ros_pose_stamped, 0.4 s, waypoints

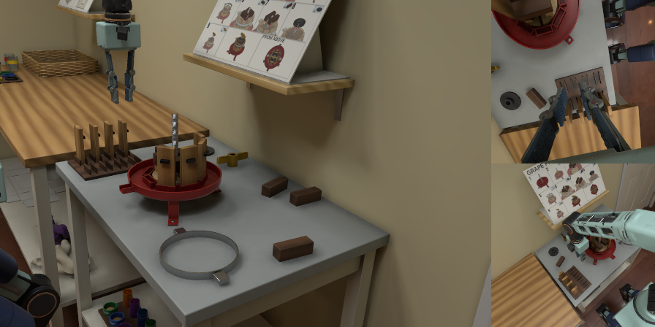R 421 107 237, 0 0 -100, -100 -7 0, 26. Base. Camera 19 -1106 550, 51 77 -37, 84 -54 5
pose: {position: {x: 0.4213, y: 0.1071, z: 0.2374}, orientation: {x: -0.731, y: 0.683, z: -0.002, w: 0.001}}
gripper: {position: 0.0260}
base: {forward: 0.0000, left: 0.0000, turn_left: 0.000}

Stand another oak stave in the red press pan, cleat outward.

pose: {position: {x: 0.3398, y: 0.2269, z: 0.1915}, orientation: {x: -0.734, y: 0.680, z: -0.002, w: 0.001}}
base: {forward: -0.0001, left: -0.0001, turn_left: 0.000}
